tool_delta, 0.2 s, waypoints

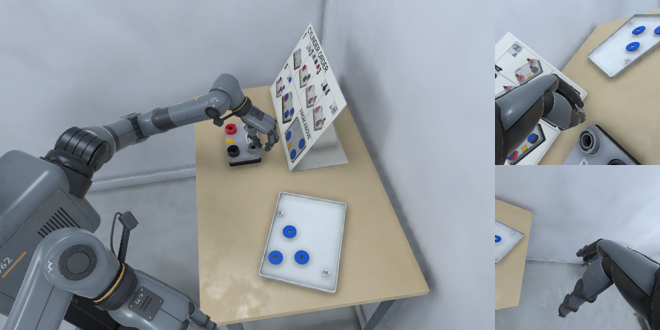R -166 606 160, 0 100 0, 89 0 -45, 96, tips 17 -13 122, 29 106 123, 6 107 125, -18 107 121. L -23 824 734, 1 100 0, -96 1 29, 7, tips 17 -35 123, 25 -60 125, 6 -57 125, -13 -40 62. Base. Camera 915, -7 78 62, 100 9 0

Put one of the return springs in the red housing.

R500501500500500500500 L453587499499501500493t501496499i500501499m500502499r500500501 B500500500
